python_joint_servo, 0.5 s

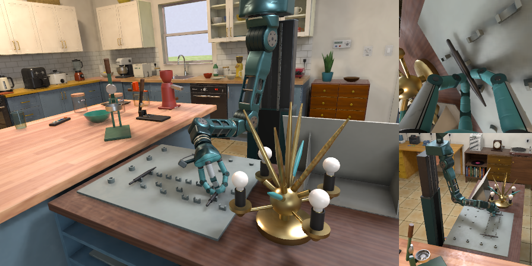R joints 21 11 93 59 -68 135, 537 3 33, 25 47 -85, -83 -34 -44, 5, tips 0 -6 147, 16 9 152, -7 4 148. Torso joints 743. Base. Camera 1201 335 481, -82 -48 -31, -49 87 -6
arm.servo_j([0.362, 0.196, 1.615, 1.037, -1.185, 2.355])
arm.gripper.move(0.005)
arm.move_thumb(0.000, -0.006, 0.147)
arm.move_index(0.016, 0.009, 0.152)
arm.move_middle(-0.007, 0.004, 0.148)
torso.move(0.743)
base.move(0.000, 0.000, 0.000)

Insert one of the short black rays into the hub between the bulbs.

arm.servo_j([0.362, 0.208, 1.695, 1.010, -1.234, 2.437])
arm.gripper.move(0.025)
arm.move_thumb(0.001, 0.012, 0.135)
arm.move_index(-0.024, -0.014, 0.115)
arm.move_middle(0.022, -0.008, 0.125)
base.move(0.000, 0.000, 0.001)
